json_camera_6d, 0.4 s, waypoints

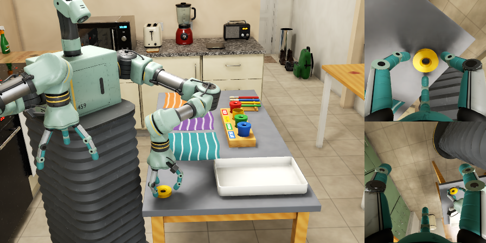R -320 88 1024, 3 91 41, 67 -32 67, 142, tips 0 -82 147, 71 41 147, -71 41 147. L -66 223 1257, 3 91 41, -49 37 -79, 72, tips 0 44 147, 37 -22 146, -38 -22 147. Base. Camera 739, -3 -91 -41
{"right": {"position": [-0.320, 0.088, 1.024], "rotation": [-0.739, -0.257, 0.623, 0.673, -0.319, 0.667], "gripper": 0.142, "thumb": [0.000, -0.082, 0.147], "index": [0.071, 0.041, 0.147], "middle": [-0.071, 0.041, 0.147]}, "left": {"position": [-0.066, 0.223, 1.257], "rotation": [0.873, 0.176, -0.456, -0.488, 0.369, -0.791], "gripper": 0.072, "thumb": [0.000, 0.044, 0.147], "index": [0.037, -0.022, 0.146], "middle": [-0.038, -0.022, 0.147]}, "base": [0.000, 0.000, 0.000]}

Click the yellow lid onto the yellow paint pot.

{"right": {"position": [-0.320, 0.088, 1.024], "rotation": [-0.739, -0.257, 0.623, 0.673, -0.318, 0.667], "gripper": 0.142, "thumb": [0.000, -0.082, 0.147], "index": [0.071, 0.041, 0.147], "middle": [-0.071, 0.041, 0.147]}, "left": {"position": [-0.065, 0.233, 1.262], "rotation": [0.872, 0.175, -0.456, -0.488, 0.367, -0.792], "gripper": 0.073, "thumb": [0.000, 0.045, 0.147], "index": [0.038, -0.022, 0.147], "middle": [-0.039, -0.023, 0.147]}, "base": [0.000, 0.000, 0.000]}
